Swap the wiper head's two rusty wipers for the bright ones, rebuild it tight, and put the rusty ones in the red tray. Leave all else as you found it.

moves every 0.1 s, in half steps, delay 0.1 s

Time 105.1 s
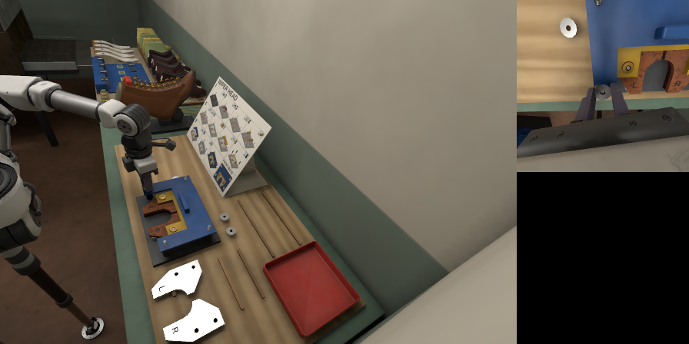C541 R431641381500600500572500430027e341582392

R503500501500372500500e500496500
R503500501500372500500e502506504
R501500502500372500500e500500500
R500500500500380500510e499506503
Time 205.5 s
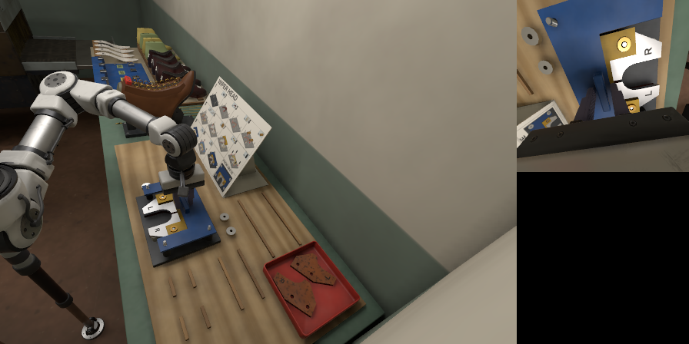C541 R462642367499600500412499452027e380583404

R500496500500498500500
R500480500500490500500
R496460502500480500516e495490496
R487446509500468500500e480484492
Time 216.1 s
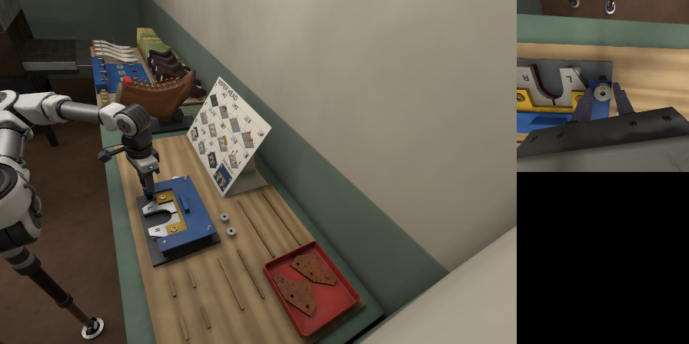C541 R431641381500600499425501566036e343598398

R500500500500378500500
R500500500500378500500e493440477
R500500500500378500500e493448479
R500500500500378500500e496474488
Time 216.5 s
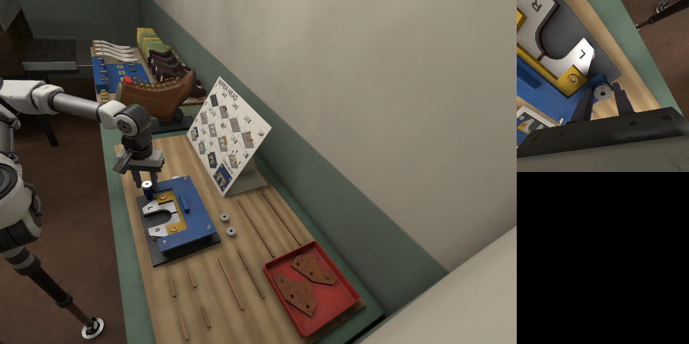C541 R431641381500600500401500486036e341586394

R500500500500378500500e500500500
R500500500499378498500e501498497
R500500500499380498500e500504500
R500500500500380500500e499496498
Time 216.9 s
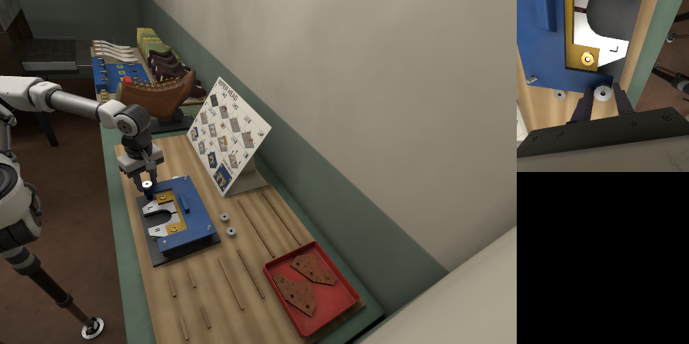C541 R431641381500600500446500416036e341583392

R500500500498378501500e501502502
R500500500498378501500e500500500
R500500500500378500500e500500500
R500500500500378500500e498504501
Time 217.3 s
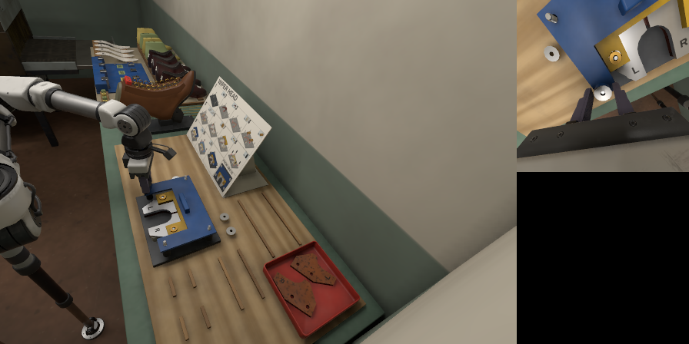C541 R431641381500600499528499404036e341583392

R500500500500378500500e499496498
R500500500500378500500e500500500
R500500500500378500500e499496498
R500500500500380500500e500502500
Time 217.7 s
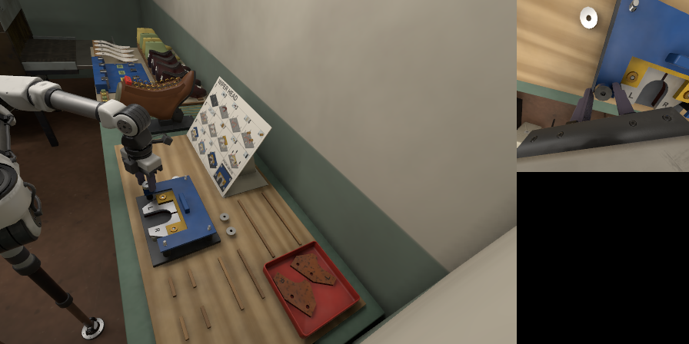C541 R431641381500600500591500458036e341583392

R500500500498380501500e501502502
R500500500498378501500e502496499
R500500500500386500464e499506503
R500500500500424500500e500512504
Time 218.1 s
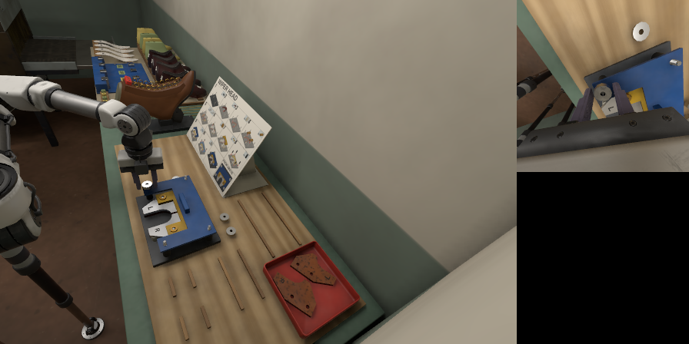C541 R431641381500600499591500541036e341583392

R500500500500466500500
hold
hold
hold
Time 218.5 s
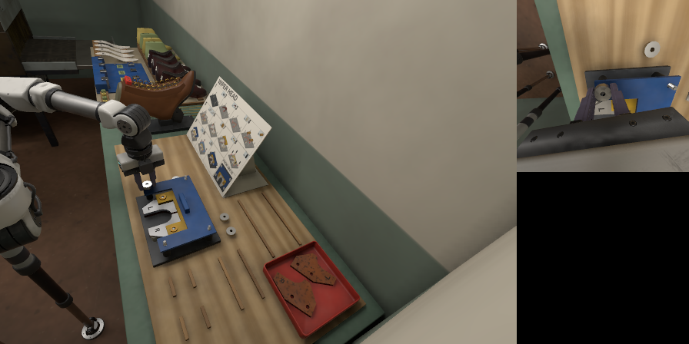C541 R431641381500600499579500562027e341584392

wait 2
R500500500500550500500
R500500500500600500500e507552521
R502500499500626500500
R502500499500626500500
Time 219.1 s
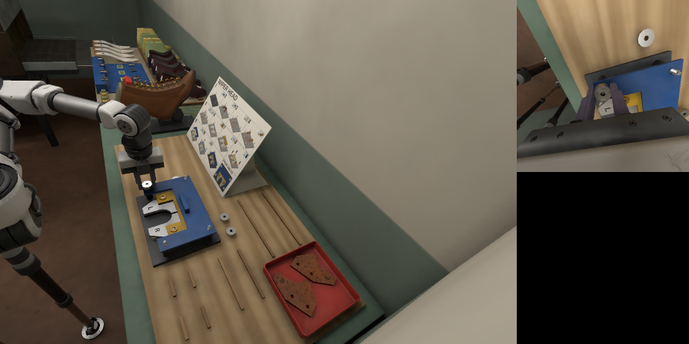C541 R431641381500600499594500533027e341588394

R502500499502626499500
R500500500502626499500e505528509
R500500500499628498500e502516504
R500500500499628498500e499498498
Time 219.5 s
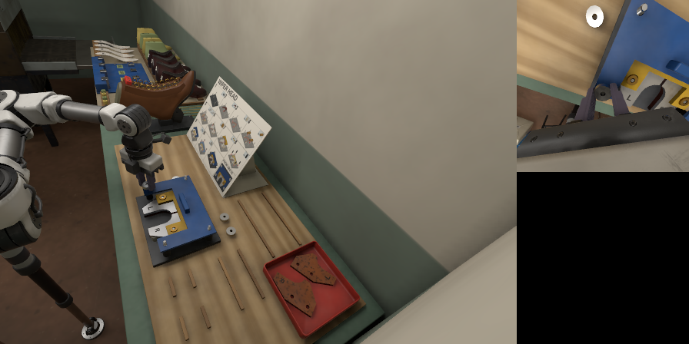C541 R431641381500600500585500447027e343598398

R500500500501628497500e498496496
R500500500501628497500e498496496
R500500500500628500500e498502501
R500500500500626500500e496506502
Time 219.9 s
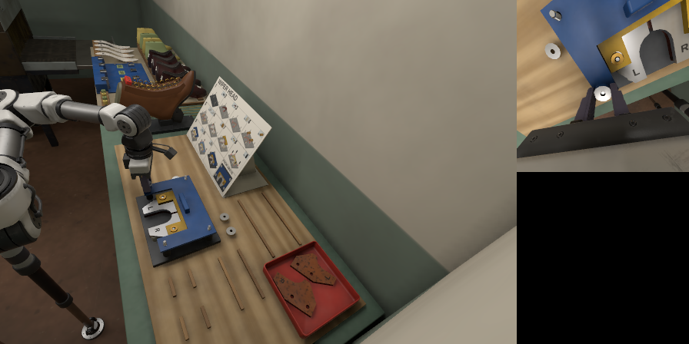C541 R431641381500600500511500401027e343598398

R500500500499626498500e496498497
R500500500499628498500e497504499
R500500500500628500500e498502501
R500500500500628500500e502510504
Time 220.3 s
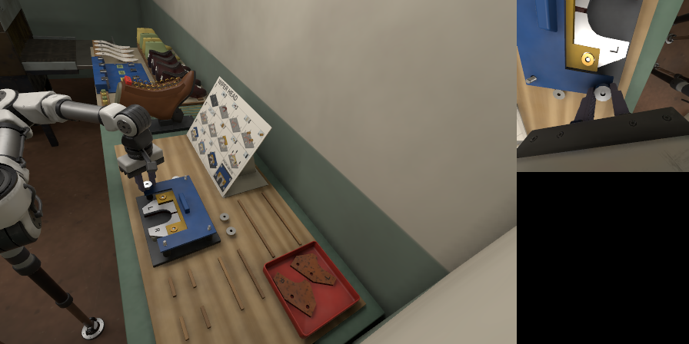C541 R431642381500600500430499429027e343598398

R500500500499628498500e497502499
R500500500499628498500e497502499
R500500500499628498500e498492496
R501500502501628497500e500508500
